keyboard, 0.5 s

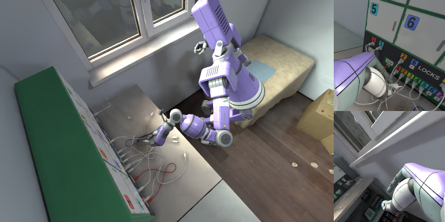R 196 879 1139, -48 36 -80, -86 0 51, 13, tips 15 27 124, 15 66 125, 6 44 74, -10 41 66. L -169 853 348, -76 65 4, 6 0 100, 1, tips 15 -34 125, 16 -57 126, 7 -44 65, -10 -42 58. Base. Camera 1006, -6 84 54, 100 7 0

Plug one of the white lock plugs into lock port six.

R> x1 L> a47 f8 s16 q20 x1
